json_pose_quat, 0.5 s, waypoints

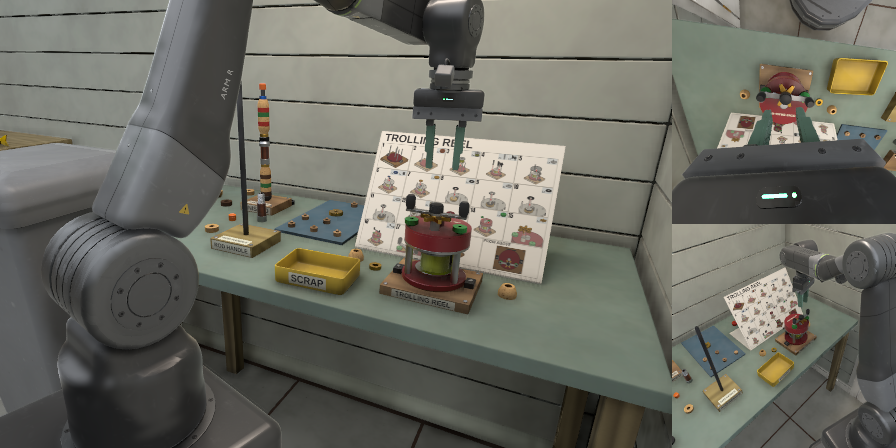R 599 -60 258, 0 0 -100, -47 88 0, 34. Base. Camera -113 -454 417, 70 63 -33, 67 -74 2
{"arm": {"position": [0.599, -0.060, 0.258], "rotation": [0.001, 0.244, -0.970, 0.002], "gripper": 0.034}, "base": [0.000, 0.000, 0.000]}

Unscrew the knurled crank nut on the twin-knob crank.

{"arm": {"position": [0.600, -0.057, 0.188], "rotation": [0.000, 0.120, -0.993, 0.002]}}
